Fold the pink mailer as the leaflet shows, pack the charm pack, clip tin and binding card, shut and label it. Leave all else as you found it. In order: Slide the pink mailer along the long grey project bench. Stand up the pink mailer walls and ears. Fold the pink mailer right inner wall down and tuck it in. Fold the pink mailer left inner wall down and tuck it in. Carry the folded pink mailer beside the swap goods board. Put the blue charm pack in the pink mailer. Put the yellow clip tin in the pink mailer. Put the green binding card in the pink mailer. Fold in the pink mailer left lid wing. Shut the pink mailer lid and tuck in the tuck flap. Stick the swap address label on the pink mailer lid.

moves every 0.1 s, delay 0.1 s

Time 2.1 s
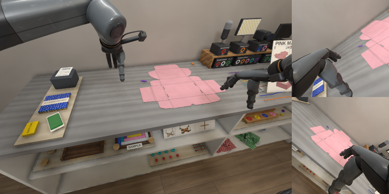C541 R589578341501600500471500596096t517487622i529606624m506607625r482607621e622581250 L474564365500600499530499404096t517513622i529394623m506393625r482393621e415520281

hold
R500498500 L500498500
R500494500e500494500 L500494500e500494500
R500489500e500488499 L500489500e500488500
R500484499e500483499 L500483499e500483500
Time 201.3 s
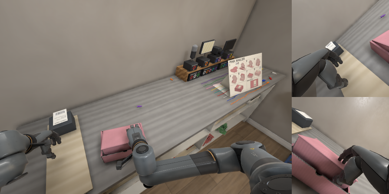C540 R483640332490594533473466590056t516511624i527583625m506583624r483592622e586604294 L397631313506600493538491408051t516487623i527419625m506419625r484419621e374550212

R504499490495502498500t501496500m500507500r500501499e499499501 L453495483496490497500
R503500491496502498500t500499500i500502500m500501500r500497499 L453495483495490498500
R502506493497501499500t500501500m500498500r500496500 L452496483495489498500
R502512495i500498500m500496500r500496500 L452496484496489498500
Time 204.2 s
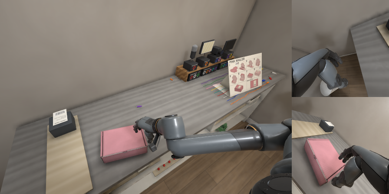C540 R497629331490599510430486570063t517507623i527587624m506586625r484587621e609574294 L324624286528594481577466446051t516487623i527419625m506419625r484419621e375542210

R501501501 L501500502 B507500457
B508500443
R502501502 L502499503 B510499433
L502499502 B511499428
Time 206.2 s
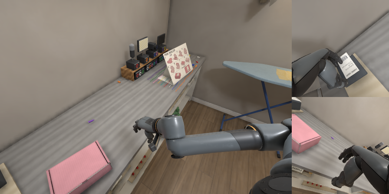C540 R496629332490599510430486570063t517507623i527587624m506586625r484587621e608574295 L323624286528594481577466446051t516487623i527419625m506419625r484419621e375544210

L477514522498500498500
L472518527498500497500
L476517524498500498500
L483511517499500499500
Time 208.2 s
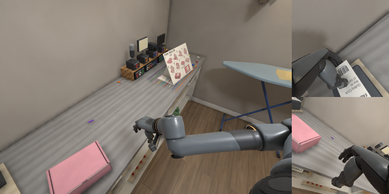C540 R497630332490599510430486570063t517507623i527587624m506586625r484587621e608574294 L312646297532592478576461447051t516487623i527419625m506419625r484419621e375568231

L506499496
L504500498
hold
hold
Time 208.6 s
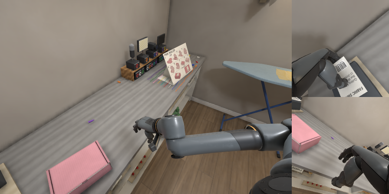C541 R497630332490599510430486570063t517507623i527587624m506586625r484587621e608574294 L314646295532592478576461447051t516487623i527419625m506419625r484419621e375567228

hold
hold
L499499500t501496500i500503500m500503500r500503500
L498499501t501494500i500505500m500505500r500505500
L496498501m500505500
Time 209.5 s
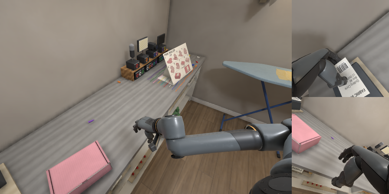C541 R497630332490599510430486570063t517507623i527587624m506586625r484587621e608574294 L312645295532592478576461448036t517480623i526427625m506427625r485427621e375567230

L496498501t500497500i499506500m500505500r500505500
L495497501t500497500i499506500m500505500r500505500
L495497501t500496500i499506500m500505500r500505500
L495498500t500496500i499507500m500505500r500505500
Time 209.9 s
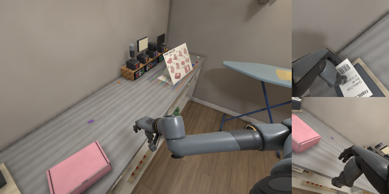C541 R497630332490599510430486570063t517507623i527587624m506586625r484587621e608574294 L310644296532592478576461448026t517477623i525435625m506433625r486433621e376568233

L496498500t500496500i499507500m500505500r500505500
L497498501t500496500i499507499m500505500r500505500
L498498500t500496500i499507499m500505500r500505500
Lt500496500i499506500m500505500r500505500
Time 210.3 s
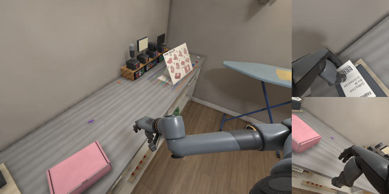C540 R497629332490599510430486570063t517507623i527587624m506586625r484587621e608574294 L308643296532592478576461447015t517472623i524443625m506439625r486439621e376568235

Lt500495500i500505500m500506500r500505500
Lt500495500m500506500r500505500
L500500500t500495500m500506500r500505500
Lt500495500r500505500
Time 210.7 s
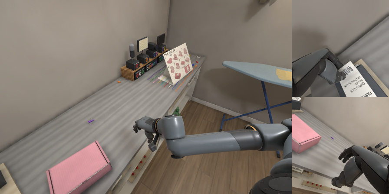C540 R497629332490599510430486570063t517507623i527587624m506586625r484587621e608574294 L308643296532592478576461447003t517467624i524449625m506446625r487445621e376568235

L500499500499500500500t500495500
L501497499499500499500t500495499i500503499m500501499r500505500
L502495499498500498500t501490496i499507497m500502498
L502491499498500496500t501486494i499510496m500504497r500503500
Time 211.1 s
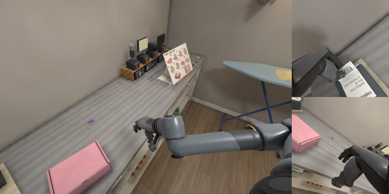C541 R497630332490599510430486570063t517507623i527587624m506586625r484587621e608574294 L308642296533592477575460448000t517464624i524449625m506450624r487450621e376568236

L503488498497500495500m500503498
L505487497496500494500t501488496i499510496m500503499
L507485496495500493500i499511496
L510482494494501492500
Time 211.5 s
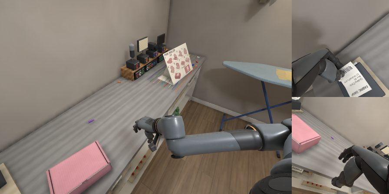C541 R497630332490599510430486570063t517507623i527587624m506586625r484587621e608574294 L310637294540588473572452451000t517461622i524450624m506452623r487452621e377566240

L512479492494501492500t502488496i499509497
L513475490495500492500
L514473489495500493500
L515472489496500494500e493482485
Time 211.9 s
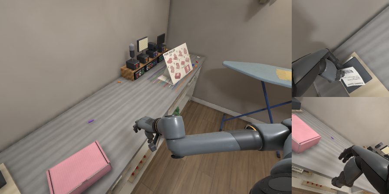C541 R497630332490599510430486570063t517507623i527587624m506586625r484587621e608574294 L315627291549580466566440454000t516462623i524452624m506452623r487452621e376562238

L514473489497500495500
L512478491497500496500
L509485494498500497500
L505492498
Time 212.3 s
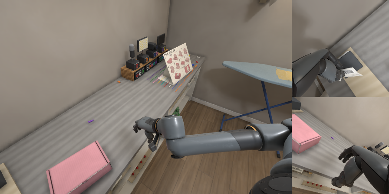C540 R496629332490599510430486570063t517507623i527587624m506586625r484587621e608574295 L321617287554575462562434457000t516462623i524452624m506452623r487452621e374556232

hold
hold
hold
B499500505
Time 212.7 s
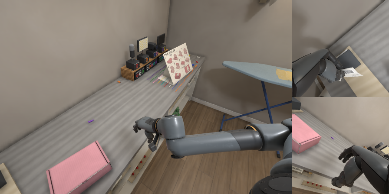C541 R497629332490599510430486570063t517507623i527587624m506586625r484587621e608574294 L322616286555574462561433458000t516462623i524452624m506452623r487452621e374556231

Lt503488496m500503499 B495500518
L499500498 B491500537
R499499498 B487499555
R498498497 L498500495 B485499565
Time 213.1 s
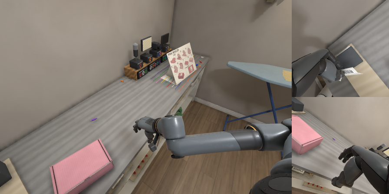C541 R496630331490599510430486570063t517507623i527587624m506586625r484587621e606574295 L322616286555574462561433458000t516462623i524452624m506452624r487452621e374555227

L499500496 B484499566
B486499558
B489499545
L502499503t504488496m500503498 B493500526
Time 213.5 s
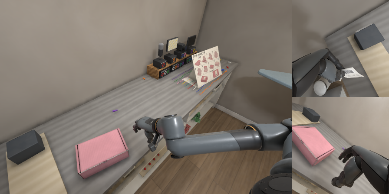C540 R496629332490599510430486570063t517507623i527587624m506586625r484587621e608574296 L322616286555574462561433458000t516462623i524452624m506452624r487452621e374555229

L501500504
R501501502 L501500504
L501500503
hold
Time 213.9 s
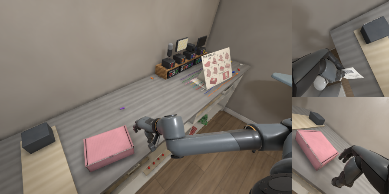C541 R496629332490599510430486570063t517507623i527587624m506586625r484587621e608574294 L322616286555574462561433458000t517462623i524452624m506452623r487452621e374556231

hold
hold
hold
hold
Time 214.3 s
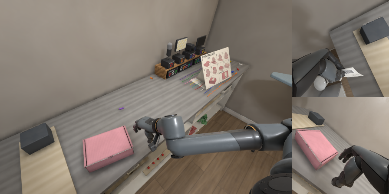C540 R496629332490599510430486570063t517507623i527587624m506586625r484587621e608574295 L322616286555574462561433458000t517462623i524452624m506453623r487452621e374556232

R498500503500496499500t500502500i500497500m500498500r500498500 L511500507500507500500
R496500505499492497500i500498500m500499500r500495500 L524499513500516500500
R494500508498488496500t501512500i499493501m500497500 L537499520500525500500
R492500510498485495500t500503500i500497500r500498500 L547499525500531500500
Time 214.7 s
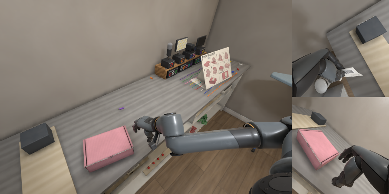C540 R495630333493599508424489564060t517509623i527585624m506585625r484584621e607572298 L328616290548574454554433449000t517462623i524452624m506453623r487452621e374555229

R491500512498483494500t500507500i500495500m500497500r500498500 L553499528500534500500
R490500512498483494500t501520497i499487499m500492499r500499500 L554499528500535500500
R490500511498483494500t500499500i500500501m500498500 L553499528500535500500
R490500510498483494500i500503500 L553499527500535500500e502503513
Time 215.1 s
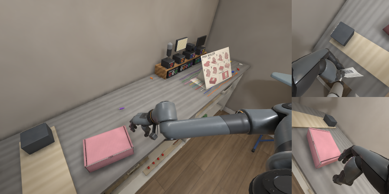C541 R492631337501600505410499543037t517524623i526574624m506579624r484581621e600567306 L349616301519574436522433429000t517462623i524452624m506453623r487452621e374556231

R491500510498483494500 L553499526500535500500e503504517
R491501510498483494500 L554499526500535499500e504506521
R490501510498483494500i500501500 L553499525500534499500e505506522
R490502510498483494500 L553500524500534500500m500504498
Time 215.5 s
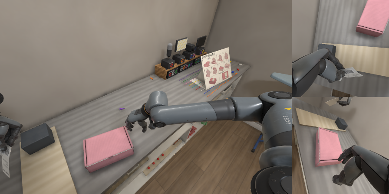C540 R488631342510599503402509519051t517513623i527580624m506581625r484581621e592564313 L371615312485574435483433428000t517462623i524452624m506453623r487452621e376558239

R490500510498483494500 L551499522500534500500
R490501509498483494500 L550500518499534500500
R490501509498483494500 L547501512500535500500
R491501509499483494500e473498512 L544503506500535500500
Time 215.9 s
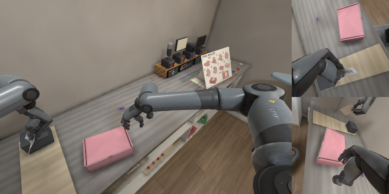C541 R484631345519598503402519493051t517513623i527581625m506581625r484581621e581563319 L392615321454574451450433446000t517462623i524452624m506453623r487452621e379560249

R490501509499482494500e470497512 L541503501500534500500
R490502509498482494500 L540503500500534501500
R491502508498484494500 L539503499499534501500
R493501507499487495500 L540503501499535501500
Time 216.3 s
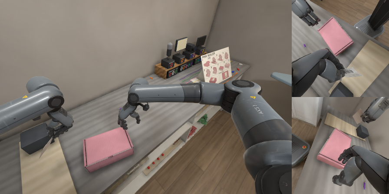C540 R481633350526596506410527467051t517513623i527581625m506581625r484581621e569563324 L409617324435573480430432478000t517462623i524452624m506453623r487452621e382563254

R497501504500492497500 L540503500500535501500
R499501502500497498500 L539502500500534500500
R500500500 L539502500500534500500
L538504500501534500500
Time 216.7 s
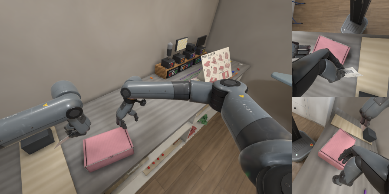C541 R479633352530595509415531458051t517513623i527581625m506581625r484581621e564563324 L425618325433573515429431515000t517462623i524452624m506453623r487452621e385565259

L539505502504531498500
L541507506507527495500
L544509509510522491500
L544510510512518488500
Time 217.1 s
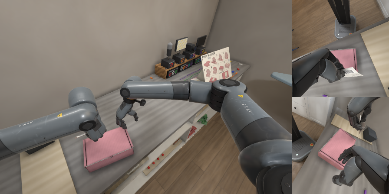C541 R479633352530595509415531458051t517513623i527581625m506581625r484581621e564563324 L443620328450573547438432540000t517462623i524452624m506453623r487452621e388569262

L537509509511513488500
L526507507508509491500
L514504504505505495500
hold
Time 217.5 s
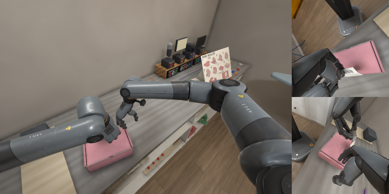C541 R479633352530595509415531458051t517513623i527581625m506581625r484581621e565563324 L458624332470571564436435542000t517462623i524452624m506453623r487452621e389574262

L500500500
hold
hold
L500505501
L501510501
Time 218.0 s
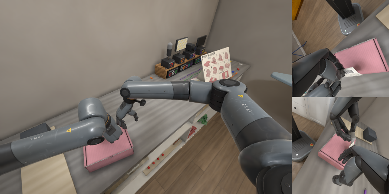C541 R479633352530595509415531458051t517513623i527581625m506581625r484581621e565563324 L459624332471570565436435541000t517462623i524452624m506453623r487452621e389574262

L503515501500501500500
L504517500
L504517497
L503516494
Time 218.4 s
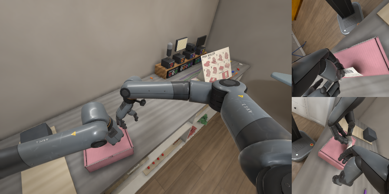C541 R479633351530595509415531458051t517513623i527581625m506581625r484581621e565563324 L460631333471570565436435542000t517462623i524452624m506453623r487452621e390577262

L503515493
L503515492
L504514492
L504514493
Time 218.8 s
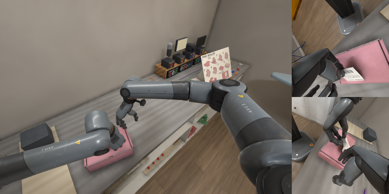C541 R479633352530595509415531458051t517513623i527581625m506581625r484581621e565563324 L461637330471570565436435542000t517462623i524452624m506453623r487452621e391581260

L503514493
L502514493
L502511495
L502508497
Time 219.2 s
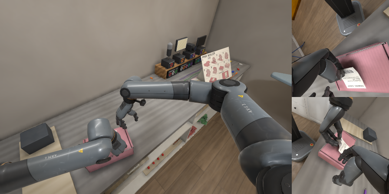C541 R479633352530595509415531458051t517513623i527581625m506581625r484581621e564563324 L463643327471570565436435542000t517462623i524452624m506453623r487452621e391584259

hold
L500501499
hold
hold
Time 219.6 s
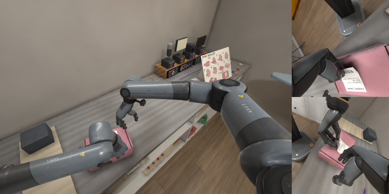C541 R479633351530595509415531458051t517513623i527581625m506581625r484581621e565563324 L463645326471570565436435542000t517462623i524452624m506453623r487452621e391584259

R494501497
R486503493
R478506489 L499500500
R471508486 L498500500
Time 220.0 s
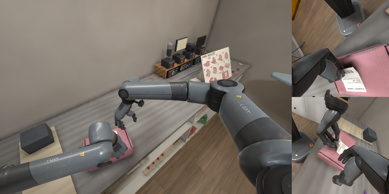C541 R475634350530595509415531458051t517513623i527581625m506581625r484581621e560565325 L463645326471570565436435542000t517462623i524452624m506453623r487452621e391584259

R469508485
R471509486500501500500 L498500500500501500500
R478511489e481503500 Lt504489496m500504497
R486513493
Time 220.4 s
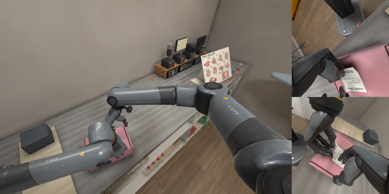C540 R463638344531595508414531459051t517513623i527581625m506581625r484581621e551567325 L462645326472570565437435543000t517462623i524452624m506453623r487452621e391584258

R494513497 L500500501
R498514498 L500500502
R499511499
R499507500 Lt503488496i499509496
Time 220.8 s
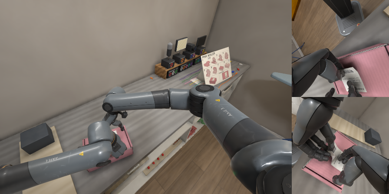C540 R460643342530595508414531459051t517513623i527579624m506581625r484581621e548569324 L462645327472570565437435543000t518462623i524452624m506454622r487452621e391584259

hold
Ri500504501
R502504501 L500499500
Ri500505501
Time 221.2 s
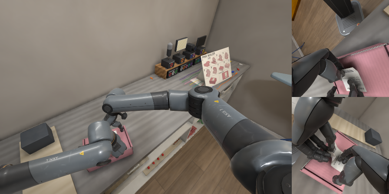C540 R460644342530595508414530459050t517513623i526578624m506581625r484581621e548570324 L462645327472570565437435543000t518462623i524452624m506454622r487452621e391584259

Ri501506500 Lt502491497i499507497m500502499
R502506500 Lt501497499i500502499m500501500
R501508500i501507500 Lt500501500i500499500m500499500r500499500
R501509500 L500498500t500502500i500499500m500499500r500498500
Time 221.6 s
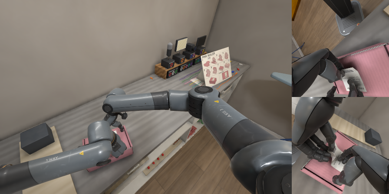C540 R460644342529595508414530459050t517513623i526578624m506581624r484581621e548570324 L462645327472570565437435543000t517462623i524451624m506454622r487452621e391584259

R502510500i501508501 L501497500t500502500i500499500m500498499r500497500
Ri501509501m500502501 L501496500t500503500i500499499m500498499r500497500
Ri501511501 L501496500t500507500i501494499m500492500r499493500
Rm500503501 L501495499t499511501i501487499m500488501r499487500
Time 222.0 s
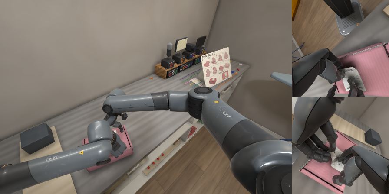C540 R459644342529595508414529459048t517513623i526577624m506579624r484581621e548571325 L461644327472570565437435542000t518465623i524446625m506450622r487449621e391583259

Ri501513501m500504501 L502495499i501485498m500484501r499489500
Lt499505501i501488498m500489502r499490500
Ri501514501 Lt500499500m500495501
Ri501512501m500505502 L503497498
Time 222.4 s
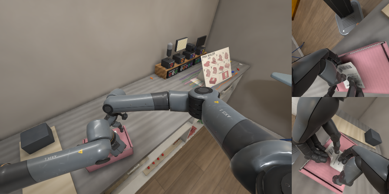C540 R459644342528596508414529459050t517513623i527580625m506579624r484581621e548571324 L461643327472570566437435542026t517474624i526430624m506434624r486436621e391583259

Li500500499
R503510500 Li500501500
Ri501509500m500504501 Li500502500
R502511500 L500500499i500503501
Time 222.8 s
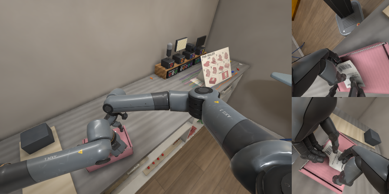C540 R459644343528596508414529459052t517513623i527582626m506581625r484581621e548571325 L462643327472570566437435542024t517472624i526429623m506434624r486434621e390583259

Ri501509499 L500500498i500504501
Ri501509499 L501501497i500504501
Ri501508499 L501501495i500504500
L502500492
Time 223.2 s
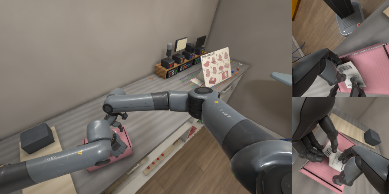C540 R459644343528596508414529459052t517513623i527582625m506580624r484581621e548571325 L462642326472570566437435542022t517472624i525433625m506434624r486434621e390583259

Rm500505502 L504498488i500503500
Rm500506502 L507497485
L508496485
Ri500506501m500507502 L506497488i500499499
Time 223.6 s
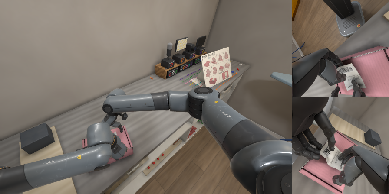C540 R459644342528596508414529458052t517513623i527584624m506580624r484581621e548571325 L464642322472570566437435542020t517472624i525436625m506434624r486434621e390584258

Ri500505501 L504498493
R504510501i500503501
Rm500506501 Li500499500
Ri500501501
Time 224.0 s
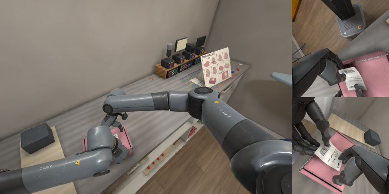C540 R459644343528596508413529459054t517513623i527585625m506581625r484581621e548571325 L465641320472570566437435542020t517472624i525435624m506434624r486434621e390584258

hold
Ri500500501
Ri500499500 L500502503
Rm500505500 L499502504
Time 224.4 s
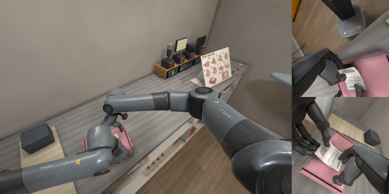C540 R459644343528596508413528459054t517513623i527584626m506582625r484581621e548571325 L465641320472570565437435542021t517472624i525435624m506434624r486434621e390584258

hold
Ri500498499
Ri500498500m500504501
Ri500497500
